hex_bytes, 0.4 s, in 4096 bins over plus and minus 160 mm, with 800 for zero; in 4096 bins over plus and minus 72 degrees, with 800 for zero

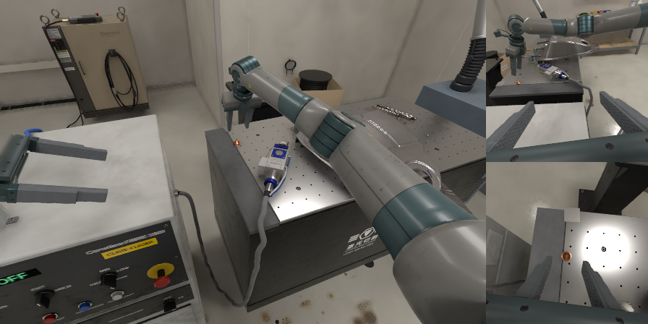R -19 475 799, -11 92 37, 96 0 29, 59. L -286 319 353, 81 47 35, 42 -4 -91, 128. Camera 579, 0 64 77, 100 0 0

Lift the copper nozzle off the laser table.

8087FBA7480C803806A228008007FF800800800000
